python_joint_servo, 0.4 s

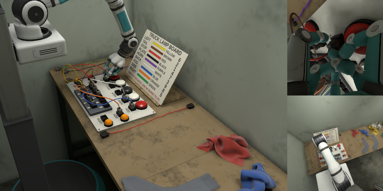R joints -11 69 88 19 57 82, 445 146 49, -57 16 -81, 0 -98 -20, 28, tips 0 -34 146, 25 -10 108, -4 -5 133, -14 21 146, 20 6 93. Torso joints 876. Base. Camera -132 -1307 894, 42 73 -54, 87 -49 1
arm.servo_j([-0.195, 1.209, 1.538, 0.328, 0.992, 1.434])
arm.gripper.move(0.028)
arm.move_thumb(0.000, -0.034, 0.146)
arm.move_index(0.025, -0.010, 0.108)
arm.move_middle(-0.004, -0.005, 0.133)
arm.move_ring(-0.014, 0.021, 0.146)
arm.move_little(0.020, 0.006, 0.093)
torso.move(0.876)
base.move(0.000, 0.000, 0.000)

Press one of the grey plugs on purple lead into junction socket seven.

arm.servo_j([-0.190, 1.159, 1.557, 0.319, 1.022, 1.443])
arm.move_thumb(0.000, -0.035, 0.147)
arm.move_middle(-0.004, -0.006, 0.134)
arm.move_ring(-0.015, 0.020, 0.147)
arm.move_little(0.019, 0.007, 0.094)
